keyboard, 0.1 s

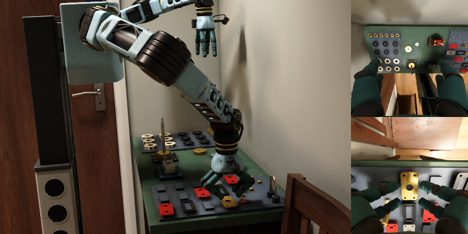R 120 477 1117, 0 100 0, -99 0 -16, 32, tips 19 -24 109, 19 24 109, -19 24 109, -19 -24 109. L 108 112 1635, 0 100 0, 14 0 -99, 112, tips 19 66 131, 19 -66 131, -19 -66 131, -19 66 131. Base. Camera 1305, -1 21 98, 100 5 0

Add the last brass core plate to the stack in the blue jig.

R> a1 f4 x1
